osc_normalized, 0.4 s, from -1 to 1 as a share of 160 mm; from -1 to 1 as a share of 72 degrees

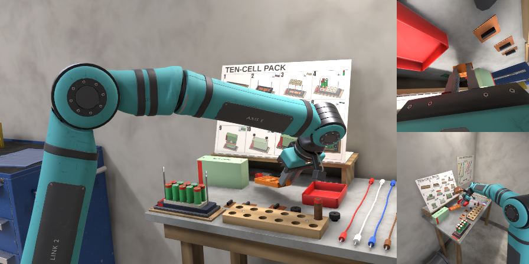R 748 108 59, -6 63 -77, -100 -8 1, 17. Base. Camera 140 -806 412, 36 91 -19, 92 -38 -7

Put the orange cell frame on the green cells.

[0.013, 0.096, -0.039, 0.010, -0.012, -0.181, 0.82, 0.000, 0.000, 0.000]
